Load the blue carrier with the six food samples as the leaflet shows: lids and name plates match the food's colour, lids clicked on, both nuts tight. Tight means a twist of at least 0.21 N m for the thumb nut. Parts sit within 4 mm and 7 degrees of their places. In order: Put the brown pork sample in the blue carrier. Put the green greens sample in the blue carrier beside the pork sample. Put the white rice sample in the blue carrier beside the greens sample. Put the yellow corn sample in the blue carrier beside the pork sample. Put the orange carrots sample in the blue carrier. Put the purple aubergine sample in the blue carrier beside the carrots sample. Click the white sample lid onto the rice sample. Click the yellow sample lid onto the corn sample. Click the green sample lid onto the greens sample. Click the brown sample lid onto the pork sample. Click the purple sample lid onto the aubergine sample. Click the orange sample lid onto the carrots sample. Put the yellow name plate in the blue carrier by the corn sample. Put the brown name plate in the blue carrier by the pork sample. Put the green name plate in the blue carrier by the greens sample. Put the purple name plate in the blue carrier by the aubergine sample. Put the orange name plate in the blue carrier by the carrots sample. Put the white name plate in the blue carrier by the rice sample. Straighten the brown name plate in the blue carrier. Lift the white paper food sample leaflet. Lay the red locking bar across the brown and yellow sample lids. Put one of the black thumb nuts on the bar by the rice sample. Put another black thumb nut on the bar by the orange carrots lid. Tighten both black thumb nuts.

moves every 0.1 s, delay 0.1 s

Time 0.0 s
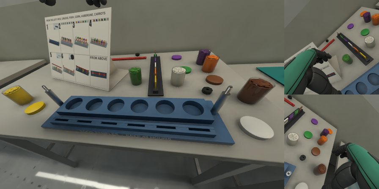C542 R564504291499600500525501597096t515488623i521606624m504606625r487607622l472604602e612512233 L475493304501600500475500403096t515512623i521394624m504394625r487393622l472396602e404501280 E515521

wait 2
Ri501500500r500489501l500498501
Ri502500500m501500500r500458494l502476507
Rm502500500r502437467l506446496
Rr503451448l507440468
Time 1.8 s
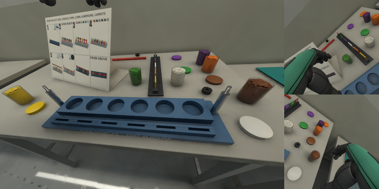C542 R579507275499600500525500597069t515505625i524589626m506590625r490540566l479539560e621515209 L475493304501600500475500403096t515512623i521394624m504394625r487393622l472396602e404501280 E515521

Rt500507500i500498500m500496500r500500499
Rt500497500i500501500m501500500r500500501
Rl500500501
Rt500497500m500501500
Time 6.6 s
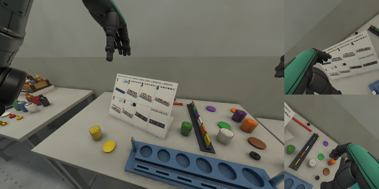C529 R587521297499600500526500596067t515506625i524588626m506588625r490540567l479539560e621535232 L483508328501600500474501404096t515512623i521394624m504394625r487393622l472396602e414518298 E515521

hold
hold
hold
R512502499500499500500e505497484
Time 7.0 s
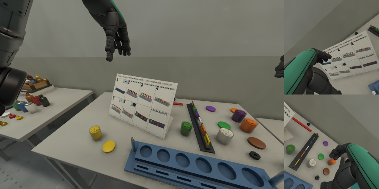C529 R586521297499600500526500596067t515506625i524588626m506588625r490540567l479539560e620535232 L483508328501600500474501404096t515512623i521394624m504394625r487393622l472396602e414518298 E515521

R526505497500497500500e510497467
R539512494500496500500e511500457
R544521493500496500500e509507455
R545527493500496500500
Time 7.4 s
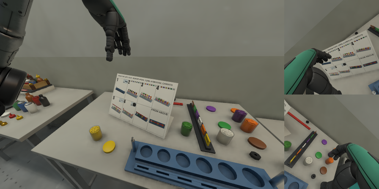C529 R598525296499600499522501597067t515506625i524588626m506588625r490540567l479539560e624535221 L483508328501600500474501404096t515512623i521394624m504394625r487393622l472396602e414518298 E515521

R543529494500496499500
R541531495500496499500
R539534495500495500500
R537536495501495500500
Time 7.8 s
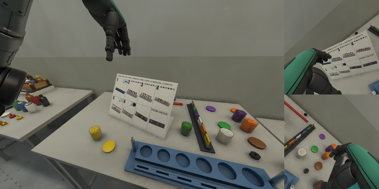C529 R616538293499600499517501599067t515506625i524588626m506588625r490540567l479539560e625538203 L483508328501600500474501404096t515512623i521394624m504394625r487393622l472396602e414518298 E515521

R535538495501496500500
R531541495500496500500
R528543496500496499500
R525545497500495499500
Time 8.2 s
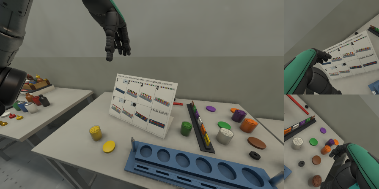C529 R632557291499600500510500600067t515506625i524588626m506588625r490540567l479539560e623536188 L483508328501600500474501404096t515512623i521394624m504394625r487393622l472396602e414518298 E515521

R521547497500495500500
R517549497500496500500
R512550498501496500500
R507545499501496500500
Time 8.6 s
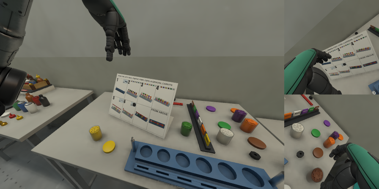C529 R639575290499600500504500600067t515506625i524588626m506588625r490540567l479539560e622535185 L483508328501600500474501404096t515512623i521394624m504394625r487393622l472396602e414518298 E515521

R504537499500497500500
R502521499
R500507500
R499500500
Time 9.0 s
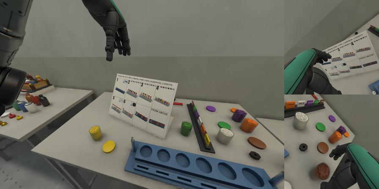C529 R640588290499600500500500600067t515506625i524588626m506588625r490540567l479539560e621535185 L483508328501600500474501404096t515512623i521394624m504394625r487393622l472396602e414518298 E515521

hold
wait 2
E492506
E470523
E444542
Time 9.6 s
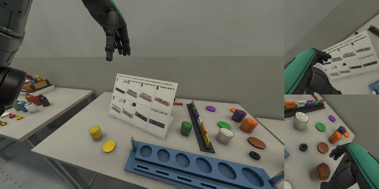C529 R640588291499600500500500600067t515506625i524588626m506588625r490540567l479539560e622535185 L482508328501600500474501403096t515512623i521394624m504394625r487393622l472396602e414518298 E515521

E430553
E440546
hold
hold
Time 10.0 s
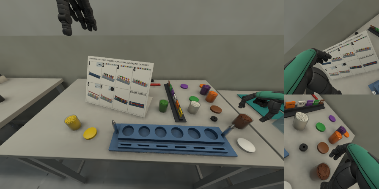C540 R620583323499600500476500597067t515506625i524588626m506588625r490540567l479539560e628531216 L458503322501600501498501400096t515512623i521394624m504394625r487393622l472396602e399513277 E501532

hold
hold
hold
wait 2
R501513501501499500500
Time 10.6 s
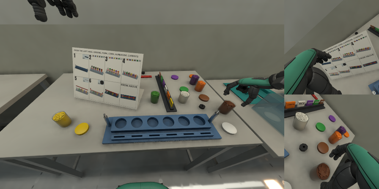C543 R614582330499600500471500596067t515506625i524588626m506588625r490540567l479539560e628529224 L453502320501600501503501400096t515512623i521394624m504394625r487393622l472396602e396512271 E498534

R502525502
R501529502
R500524501t500501500i500499500m500497500
R500517500t500507500i500493500m500492500
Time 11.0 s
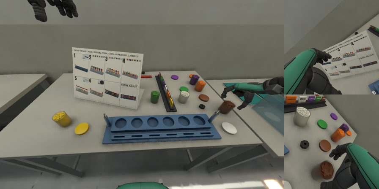C543 R615590331499600500470499595067t515506625i524588626m506588625r490540567l479539560e628530225 L453502320501600501503501400096t515512623i521394624m504394625r487393622l472396602e396512271 E498534

R500509500t500510500i500489500m500488500
Rt500510500i500489500m500488500
R500502500t500510500i500488500m500489500
Rt500497500i500494500m500500499
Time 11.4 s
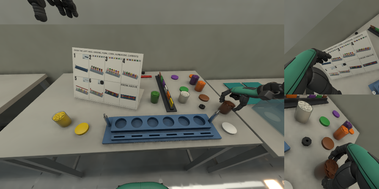C543 R615595331500600501470499595047t515514625i524576626m506576626r490540567l479539560e628531226 L453502320501600501503501400096t515512623i521394624m504394625r487393622l472396602e396512271 E498534

R500501499t500503499i500499499m500498499r500500499l500500499
Rt501511498i499497498m500496498r500500497l500500498
R500498499t501519497i499494498m500492498l501500497
R497488500500501500500i499492499r500500497
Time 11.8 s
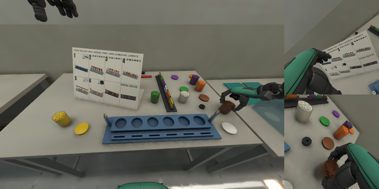C543 R615595331500600501470499595046t515514624i524575625m506576625r490540565l478539559e628531226 L453502320501600501503501400096t515512623i521394624m504394625r487393622l472396602e396512271 E498534

R492477502500503500500t501518497i499491499m500490498r500500497l501501497
R477472504500506500500r500500497
R462474506500509500500r500500497l500500498
R451479507500511500500r500500497l500500498
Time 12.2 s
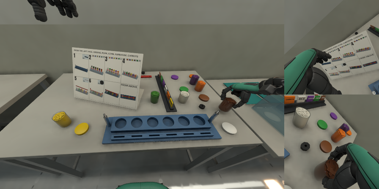C543 R611588332499600500474500597045t515515624i524574625m507575625r490540561l479540555e628530226 L453502320501600501503501400096t515512623i521394624m504394625r487393622l472396602e396512271 E498534

R449484506500511500500
R447488504500511500500r500501497l500501498
R447489502501511500500
R447491499501512500500
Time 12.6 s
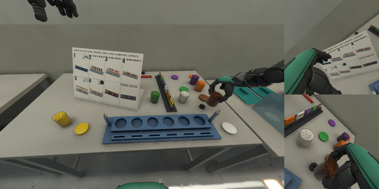C543 R590581334500600500489500599045t515515624i524574625m507575625r491540558l479540553e628533232 L453502320501600501503501400096t515512623i521394624m504394625r487393622l472396602e396512271 E498534

R446492497500512500500r499501499l500501499
R446494494500511500500e489516539
R446495492500511501500e486513541
R447495488500511501500r500502499e481514543
